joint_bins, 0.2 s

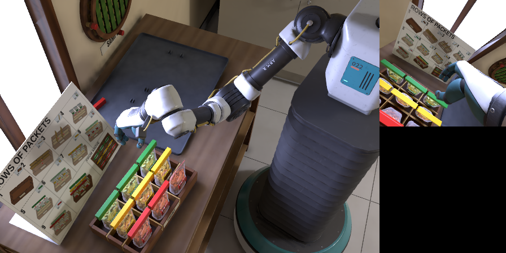R joints 41 21 88 -14 -107 61, 535 -456 1048, 11 5 -99, 24 -97 -2, 33, tips 15 23 124, 23 70 125, 6 70 125, -10 40 66, -22 39 59. Torso joints 380. Base. Camera 959 64 2044, -47 -34 -82, -59 80 0

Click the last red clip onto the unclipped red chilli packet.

121 154 133 151 135 128 87 128 128 128 128 128 128 128 128 128 128 128 128 128 128 128 128 128 128 128
